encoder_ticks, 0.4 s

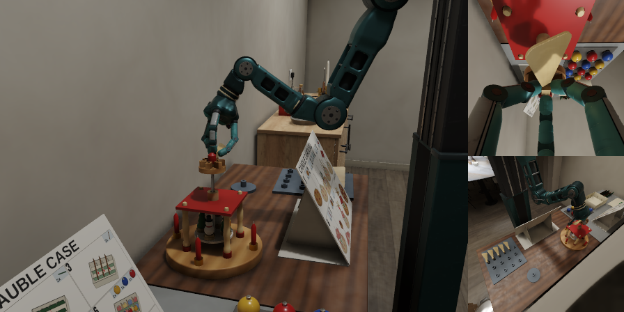R joints -4 16 109 5 -91 -124, 513 128 294, 7 61 -79, -78 52 34, 13, tips 0 -14 151, 12 7 152, -13 8 152. Torso joints 822. Base. Camera 341 1203 612, 11 -95 -29, -99 -11 -1
2004,2232,3287,2109,1014,642,13,0,-14,151,12,7,152,-13,8,152,822,0,0,2048

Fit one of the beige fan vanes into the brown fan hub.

2004,2232,3287,2108,1014,642,13,0,-15,151,11,7,152,-13,7,152,822,0,0,2048
